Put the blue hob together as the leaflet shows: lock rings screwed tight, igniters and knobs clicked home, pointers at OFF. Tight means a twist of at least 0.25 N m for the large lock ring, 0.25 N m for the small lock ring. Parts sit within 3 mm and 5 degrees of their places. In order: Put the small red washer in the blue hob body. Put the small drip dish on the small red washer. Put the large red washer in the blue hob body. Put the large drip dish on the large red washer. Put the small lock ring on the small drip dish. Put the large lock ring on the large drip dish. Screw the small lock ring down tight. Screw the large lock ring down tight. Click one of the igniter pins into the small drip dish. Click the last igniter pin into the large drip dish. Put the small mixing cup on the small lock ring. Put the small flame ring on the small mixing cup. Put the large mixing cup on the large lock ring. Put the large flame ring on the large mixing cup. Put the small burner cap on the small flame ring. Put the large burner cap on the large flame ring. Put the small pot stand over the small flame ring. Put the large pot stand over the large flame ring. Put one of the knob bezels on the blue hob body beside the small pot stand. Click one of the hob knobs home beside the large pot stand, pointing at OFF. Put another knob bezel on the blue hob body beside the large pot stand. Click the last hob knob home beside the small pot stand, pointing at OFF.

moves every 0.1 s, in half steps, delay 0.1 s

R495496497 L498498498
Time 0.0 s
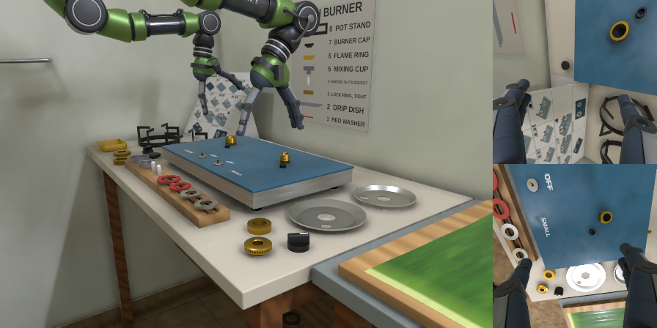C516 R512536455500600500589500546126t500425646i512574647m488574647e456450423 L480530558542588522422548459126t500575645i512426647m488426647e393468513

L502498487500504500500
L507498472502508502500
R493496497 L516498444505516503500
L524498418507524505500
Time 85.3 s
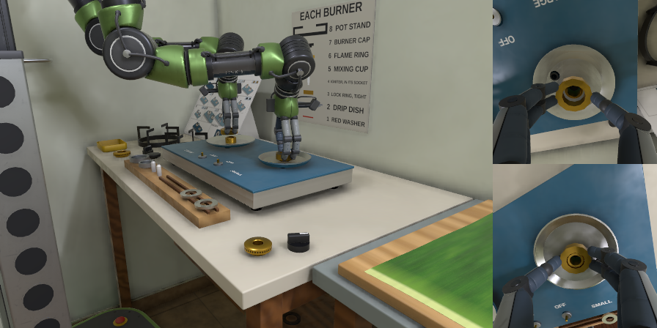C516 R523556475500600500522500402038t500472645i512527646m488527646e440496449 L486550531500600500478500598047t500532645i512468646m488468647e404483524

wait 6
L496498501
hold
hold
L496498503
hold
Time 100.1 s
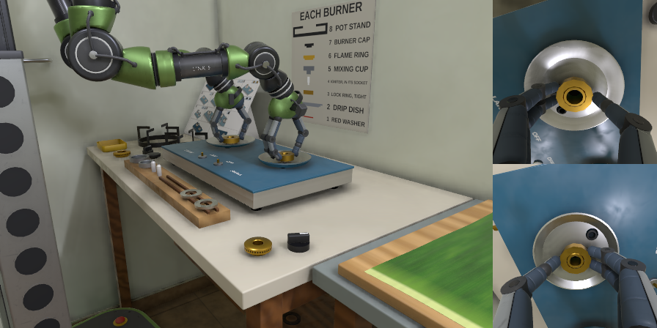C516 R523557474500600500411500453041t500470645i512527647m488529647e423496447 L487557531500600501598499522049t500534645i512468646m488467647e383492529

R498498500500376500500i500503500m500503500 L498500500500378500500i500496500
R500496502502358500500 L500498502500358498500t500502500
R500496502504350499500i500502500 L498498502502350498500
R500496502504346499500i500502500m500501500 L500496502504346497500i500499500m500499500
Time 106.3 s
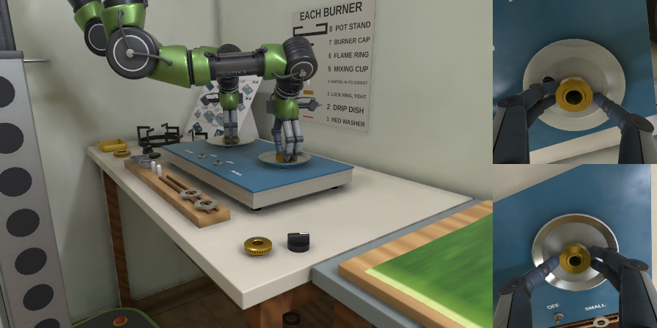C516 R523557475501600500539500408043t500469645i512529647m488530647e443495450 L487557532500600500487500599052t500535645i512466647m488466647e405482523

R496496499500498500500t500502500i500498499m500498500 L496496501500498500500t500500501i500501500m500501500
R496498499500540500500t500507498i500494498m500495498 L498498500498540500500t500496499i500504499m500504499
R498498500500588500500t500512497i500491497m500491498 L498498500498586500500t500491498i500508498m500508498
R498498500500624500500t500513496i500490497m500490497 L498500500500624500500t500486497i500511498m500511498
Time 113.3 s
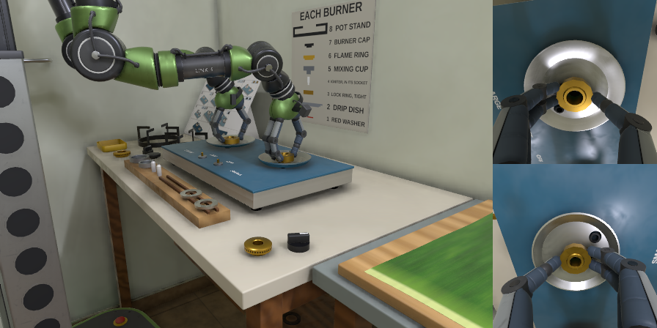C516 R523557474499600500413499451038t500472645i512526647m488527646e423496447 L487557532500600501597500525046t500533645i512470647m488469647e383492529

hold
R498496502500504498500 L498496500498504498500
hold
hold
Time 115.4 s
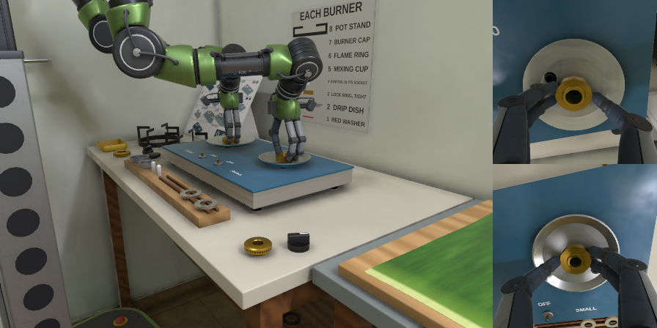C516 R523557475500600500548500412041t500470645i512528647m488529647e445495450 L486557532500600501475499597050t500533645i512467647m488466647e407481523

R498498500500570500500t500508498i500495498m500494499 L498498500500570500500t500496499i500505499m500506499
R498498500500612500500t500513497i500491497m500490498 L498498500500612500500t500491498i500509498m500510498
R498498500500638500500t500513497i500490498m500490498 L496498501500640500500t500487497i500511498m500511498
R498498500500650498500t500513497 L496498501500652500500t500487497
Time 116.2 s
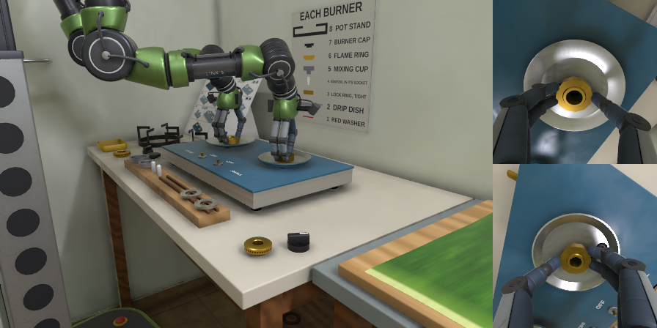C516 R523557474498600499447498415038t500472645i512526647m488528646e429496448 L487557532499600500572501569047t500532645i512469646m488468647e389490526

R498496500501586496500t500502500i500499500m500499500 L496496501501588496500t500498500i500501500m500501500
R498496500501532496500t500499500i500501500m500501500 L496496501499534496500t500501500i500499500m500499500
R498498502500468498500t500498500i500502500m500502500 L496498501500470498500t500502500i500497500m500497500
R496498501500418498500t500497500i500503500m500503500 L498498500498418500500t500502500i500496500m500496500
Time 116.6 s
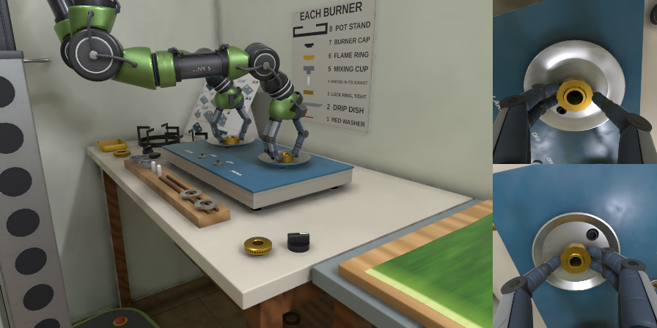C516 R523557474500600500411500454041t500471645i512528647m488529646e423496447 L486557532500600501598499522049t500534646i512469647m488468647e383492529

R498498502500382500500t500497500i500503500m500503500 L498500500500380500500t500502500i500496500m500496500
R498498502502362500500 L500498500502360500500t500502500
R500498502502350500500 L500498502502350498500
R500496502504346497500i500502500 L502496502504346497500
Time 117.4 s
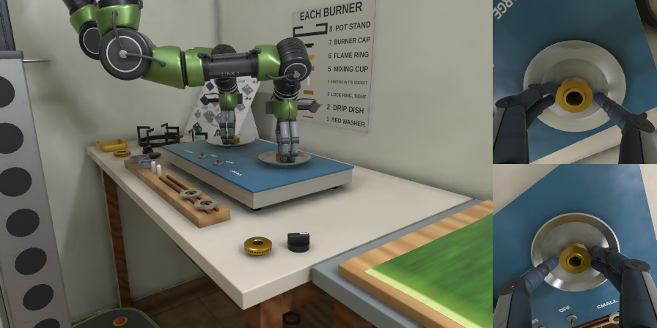C516 R523558474501600499532499405045t500468645i512530647m488531646e443495450 L486558532500600500493500600055t500537646i512466646m488464647e405482523

R496496501t500504500i500495500m500495500 Lt500495500i500505500m500505500
R496496501500496500500t500501500i500498500m500499500 L494496501500496500500t500499500i500501500m500501500
R496498501500540500500t500506499i500495499m500496499 L496498501500540500500t500496499i500504499m500504499
R498498500500588500500t500511497i500491497m500492498 L498498500500588500500t500491497i500508498m500509498
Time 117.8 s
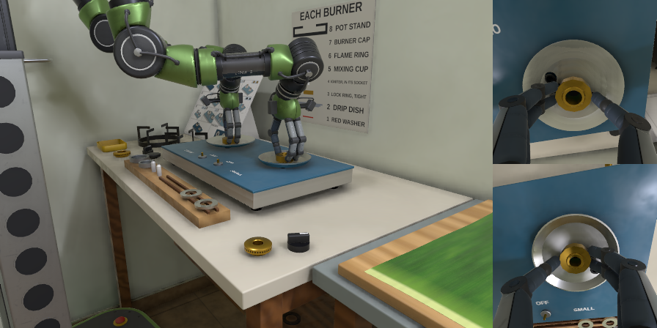C516 R523557475500600500548500412041t500470645i512528647m488528647e445495450 L486557532499600501475499597049t500533646i512467647m488466647e407481523

R498498500500626500500t500513497i500490497m500490498 L498498500500626500500t500487497i500511498m500512498
R498498500500644500500t500511497 L498498500500646498500m500511498
R498496500500652500500t500509498i500492498m500492498 L498498500500654498500i500511498
R498498500500652498500t500511498i500491498m500491498 L496498501502656498500t500487497
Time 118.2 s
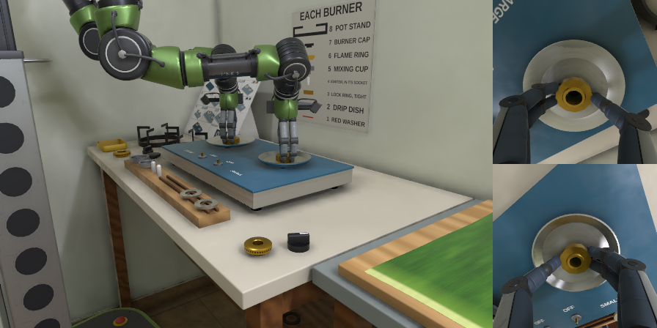C516 R523557475500600499498499400038t500472645i512527647m488527647e437496449 L486557532499600500527501596047t500532645i512469646m488468646e397486524

R498498500502650498500t500512497i500490498m500490498 L496496501502652498500i500510498
R498498500501642496500i500489497m500489497 L496496501501644496500
R498496500501614496500 L498496500501614496500
R498496502501572494500 L498496500499572494500
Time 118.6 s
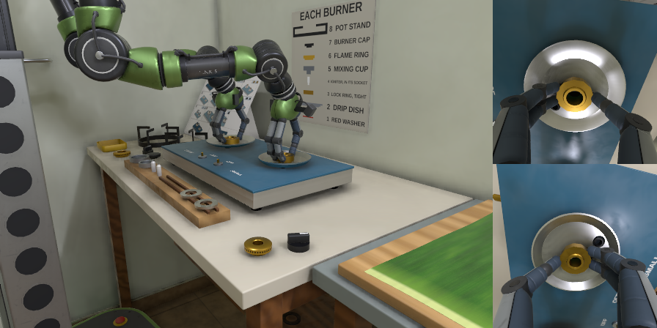C516 R523557474498600500426498432038t500471645i512526647m488527647e426496447 L486557532499600500588501547046t500533645i512470646m488469646e386491527

Rt500511497i500491498m500491498 L498496500499536496500
Rt500509498i500493498m500493498
Rt500510498i500492498m500492498
Rt500511498i500490498m500490498
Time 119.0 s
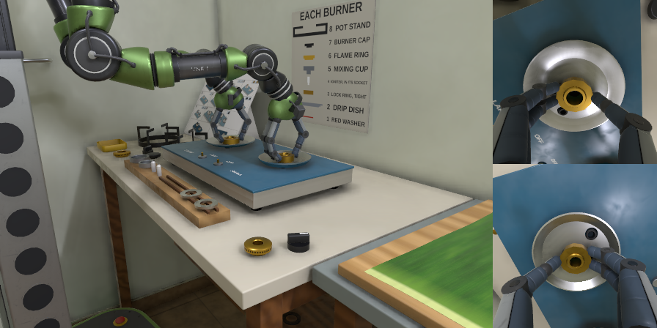C516 R523557474500600500409501458038t500472645i512527647m488527646e423496446 L487557532501600501599499517046t500533645i512470646m488469646e383492529

Rt500512497i500489497m500489497
Li500508498m500509498
R498496500t500505499i500495499m500495499 Lt500494499i500504499m500504499
R498496500500498500500t500499500i500501500m500501500 L496496501500498500500t500501500i500500501m500499500
Rt500498500i500502500m500502500 Lt500502500i500499500m500499500
R498498500500496500500t500497500i500503500m500502500 L494498501500496500500t500503500i500498500m500498500
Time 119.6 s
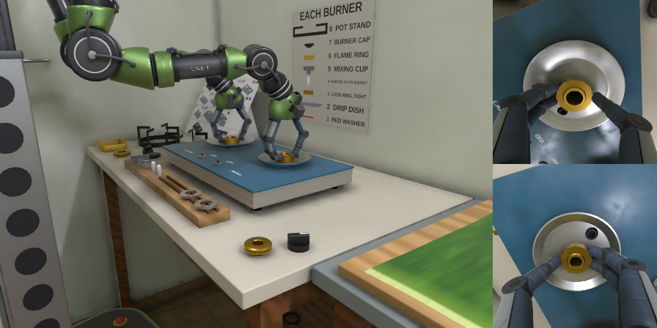C516 R523557474501600500409501458041t500471645i512529647m488529647e423496446 L487557532501600500599499517049t500534645i512469647m488467646e383492529

R496498501500472500500t500496500i500503500m500503500 L496498501500480500500t500503500i500496500m500496500
R496500501500434502500t500497500 L498500500500452500500i500497500m500497500
R496500501500400500500i500502500 L498500500500428500500i500496500
R498498500500378500500 L500500498500414500500m500499500
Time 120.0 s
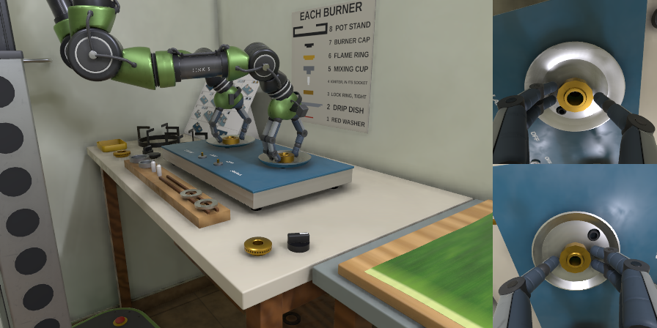C516 R523557474500600500419499442047t500467645i512532647m488532647e423496447 L486557532500600500595500530055t500537645i512465647m488464646e383492529

R500496500502370498500t500499500 L500498498502408498500m500499500
R500496500502366500500 L500496500502406498500
R500496502504366499500 L498498500502406498500
R500496502502366500500t500501500i500499500m500499500 L498496502502406500500t500499500i500501500m500501500
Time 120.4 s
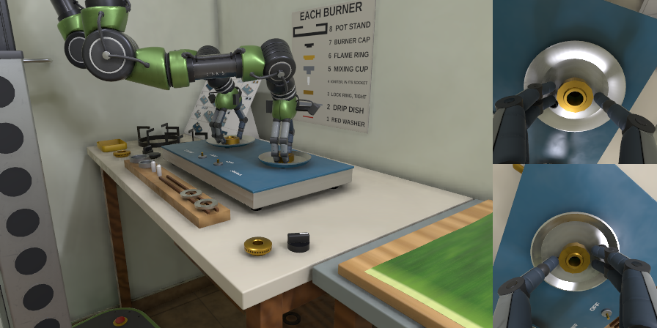C516 R523557474500600499473499404049t500467645i512532647m488532647e431496448 L486557532500600500570500571057t500537645i512463647m488464646e387491526

R498496502504392499500t500505500i500495500m500495500 L498498500500424500500t500495500i500505500m500505500
R498496502502432500500
Rt500505500i500495500m500495500 Lt500495500i500505500m500505500
Rt500499500i500494500m500499500 L496498501500494500500t500500501i500505500m500499500
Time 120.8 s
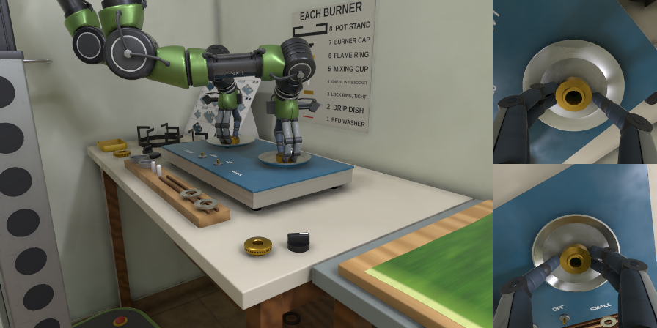C516 R523557475500600500526500404042t500470645i512529647m488529647e441496449 L486557532500600500539500592050t500534645i512467647m488466646e394488525

R496496499500498500500t500508498i500493498m500494498 Lt500493499i500505499m500505499
R496498501500502500500t500521493i500484495m500484495 L498498500500504500500t500480494i500515496m500516496
R498498500500520500500t500532487i500475491m500475492 L498498500500516500500t500468488i500524493m500525493
R498496500500544500500t500532485i500474490m500475491 L498496500500538500500t500467487i500526492m500527493
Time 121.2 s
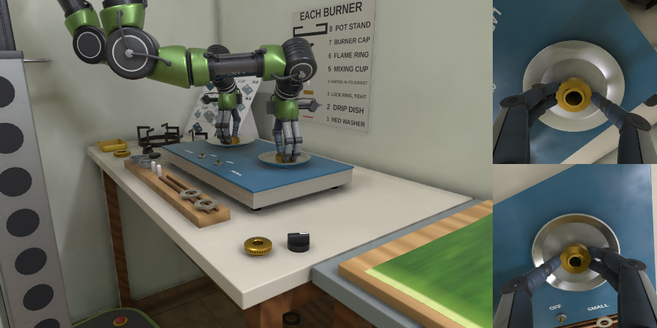C516 R523557475500600500528500404038t500472645i512527647m488527646e442496449 L486557532500600501539500592046t500531645i512469646m488468646e395488525

R498496500500566500500t500532486i500473490m500474491 L498496498500556498500t500467487i500527492m500528492
R498496500500580500500 L498496498502566498500
R498496498500586500500 L498496498502570498500
R498496498502586500500 L498496498502572498500
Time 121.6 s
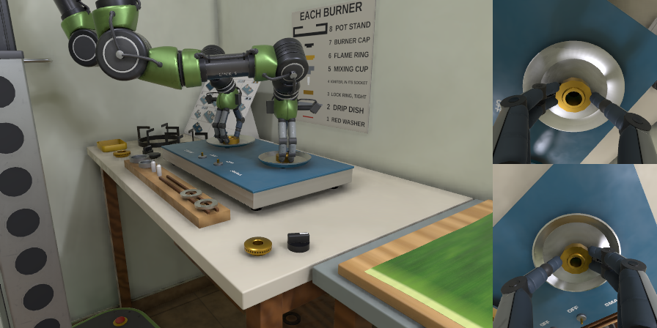C516 R523558475500600499495499400037t500473644i512527646m488527646e437496449 L486557532500600500562500578045t500531645i512470646m488468646e391489526

R498496498502586498500 L498496498500574498500
R498496500502586498500 L498496498500574498500
R498496500500588498500 L498496498500574498500
R498496500500588498500 L498496498502574498500
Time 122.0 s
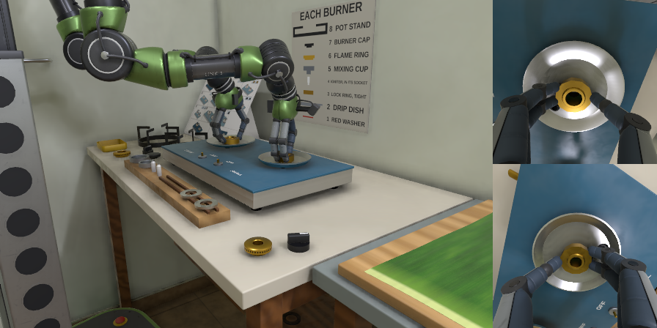C516 R523558475500600500451500413037t500473644i512527647m488527646e430496448 L487557532500600500587500549045t500531645i512470646m488468646e386491527

R498496498502588498500 L498496498502562498500
R498496498502586498500
R498496500502572498500 L496496499500522498500
hold
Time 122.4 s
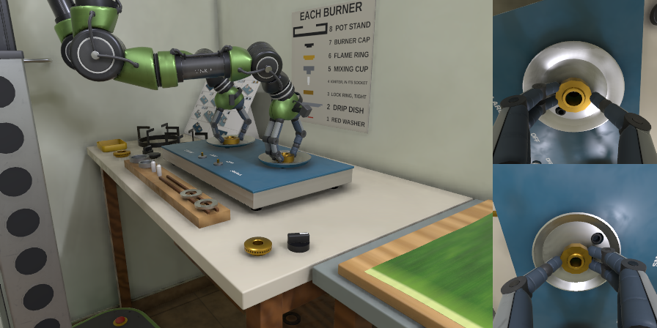C516 R523558474500600500418500443037t500473644i512527646m488527646e424496447 L487557532500600501597499522045t500531645i512470646m488468646e383492529

hold
hold
hold
hold
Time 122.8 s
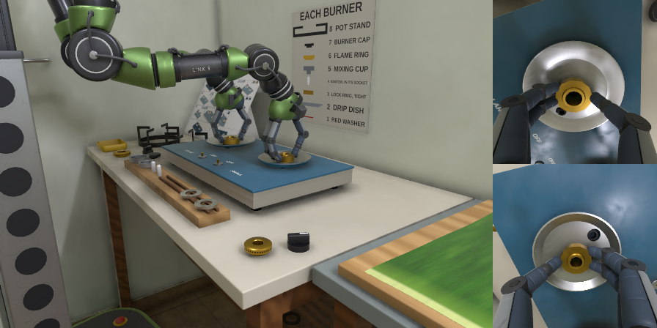C516 R523558474500600500411500454037t500473644i512527647m488527646e423496446 L487557532501600500598499520045t500531645i512470646m488468646e383492529

hold
Rt500522492i500480494m500481495 Lt500476492i500519495m500520495
Rt500507498i500494499m500494499 L495498497t500493498i500506499m500506499
Rt500499500i500501500m500501500 Lt500501500i500499500m500499500
Rt500498500i500502500m500502500 L496496499t500502500i500498500m500498500
R498496498t500497500i500503500m500503500 Lt500502500i500497500m500496500
R498496498 L498496498t500502500i500496500m500496500
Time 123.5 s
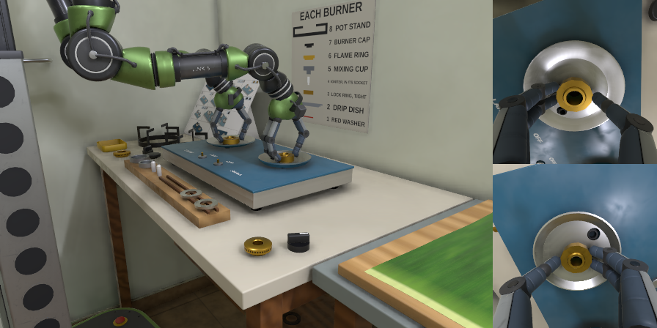C516 R523557475500600500410500456043t500470644i512530647m488530646e423496446 L487557532501600500598499520050t500535645i512468647m488467646e383492529

R496496499500502500500 Lt500502500m500497500
Ri500502500 Lm500499500
Rt500499501m500501500 L496498501i500498500
Rt500498501
Lm500499500
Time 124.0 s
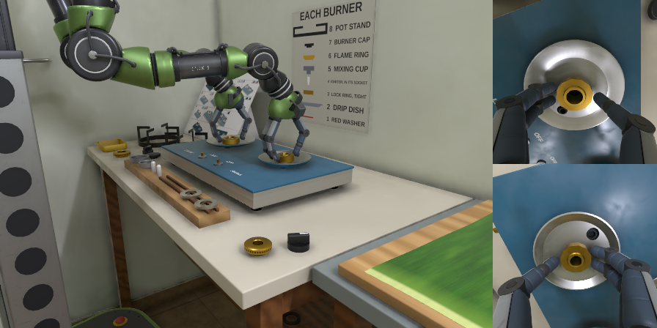C516 R523557474500600500410500456047t500468645i512533647m488532646e423496446 L487557531501600500598499519056t500537645i512464647m488464646e383492529

Lt500501500
L498498500t500501501
hold
hold
hold
L500500500
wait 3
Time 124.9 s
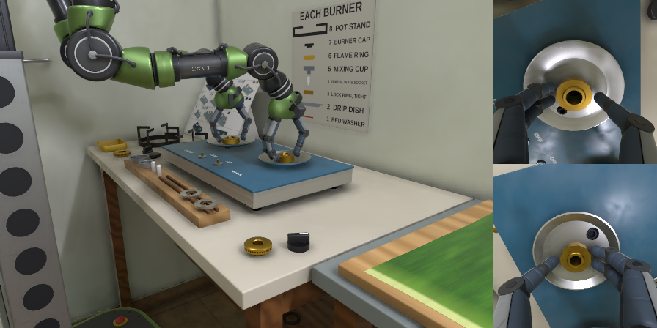C516 R523557474500600500410500456049t500467645i512533647m488532646e423496446 L487557532501600500598499519057t500538646i512463647m488463646e383492529

R494476501
R489458504500496500500t500504500i500495500m500496500
R471450518500488500500t500512500i500488500m500488500
R449454534500474500500i500487500m500488500
R424468551500456500500t500502500i500498500m500499500
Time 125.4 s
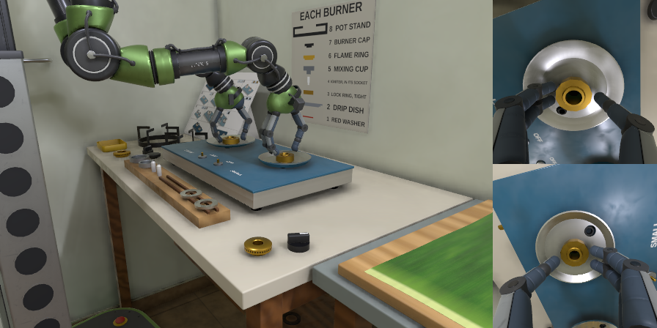C516 R522553475500600500411500455040t500471645i512528647m488528647e422496446 L487557532501600500598499519057t500538646i512463647m488463646e383492529

R406480562500440500500t500509497i500492497m500493498
R392492567500426500500t500503500i500496500m500496500
R388496565500418500500t500507498i500493498m500494498
R385498558502412500500t500517493i500486495m500486495
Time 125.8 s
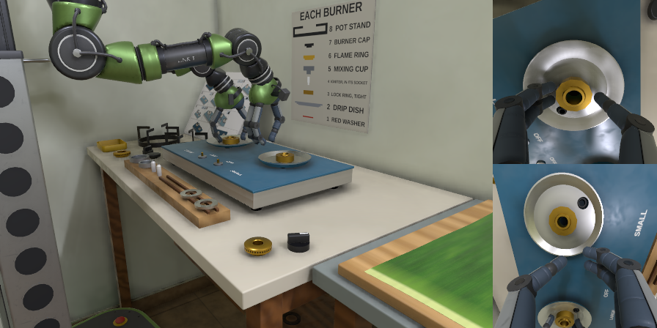C516 R509549484500600500426500432021t500481644i512519646m488520646e415495443 L487557532501600500598499519057t500538646i512463647m488463646e383492529

R381498550502410500500t500502500i500498500m500498500
R379498540502408502500t500507498i500494499m500493499
R378498531502408502500t500490504i500507503m500506503
R375498519502408502500t500492503
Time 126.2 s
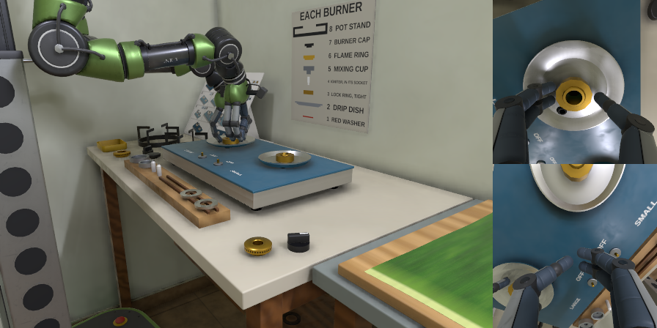C516 R491549492501600499465500406007t500489642i512512644m488513644e408493437 L487557532501600500598499519057t500538646i512463647m488463646e383492529

R374500509502406502500t500492503 L496494499
R373500497500406502500m500503501 L496480499
R376500488500406502500 L491464498t500496500i500504500m500504501
R378498476500406502500 L476454490500502500500t500488500i500512500m500512501
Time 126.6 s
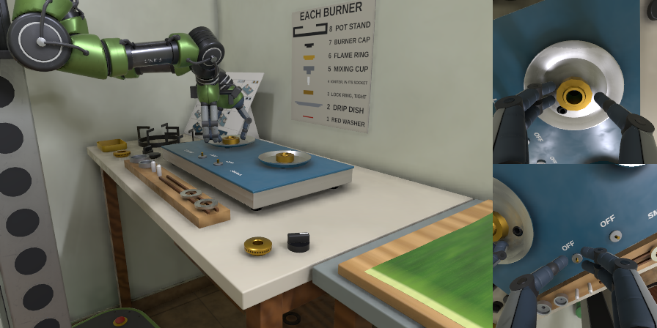C516 R473549494501600500514500401019t500481645i512517646m488517646e402490430 L487556532501600500598499519057t500538646i512463647m488463646e383492529

R378500467500408502500 L452454480t500488500i500512500m500512500
R380502457500410502500 L419464468500504500500t500487500i500512500m500512500
R385508452500416502500 L390476455500506500500t500496499i500503499m500503499
R400524453500430502500 L368488445t500486495i500511497m500511497
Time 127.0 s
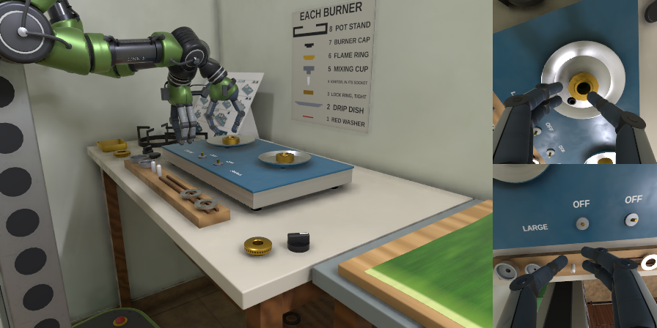C516 R454549490501600500560499420020t500481645i512517646m488518646e398486421 L481550529501600500598499518033t500525646i512475647m488475647e377494528

R417538460500446502500 L355494441500506502500t500498500i500502500m500503500
R444546474500466502500 L350498438500508502500t500488496i500509498m500509498
R469542485 L353498442500510502500t500502502i500500501m500500501
R486528492500492500500 L368500447500514500500t500494499i500505499m500505499
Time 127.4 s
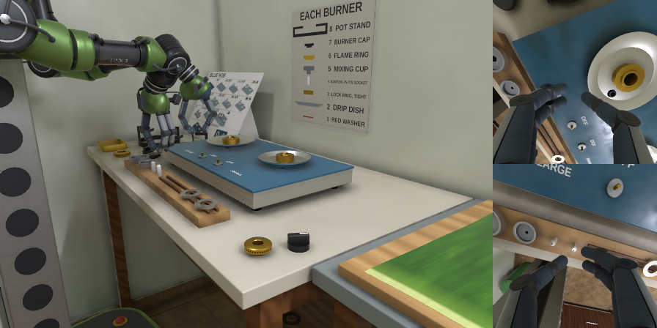C516 R440553484500600500582500443020t500481645i512517646m488518646e396482412 L460548520501600501599499515017t500517644i512482645m488482646e357496529

L388502457498514500500t500486494i500512496m500512496
R498506498 L421506470498514500500t500504501i500498501m500498501
L447510479t500509503
L474510489500506502500
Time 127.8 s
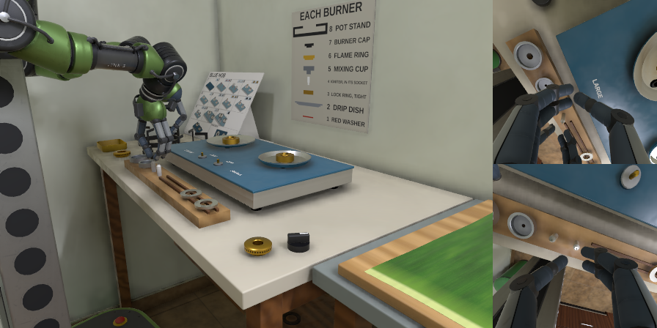C516 R439557483500600500584500446020t500481645i512517646m488518646e396482412 L442549513501600500600499508001t500508641i512489644m488489644e340495533

L487506494t500505502m500497501
hold
hold
hold
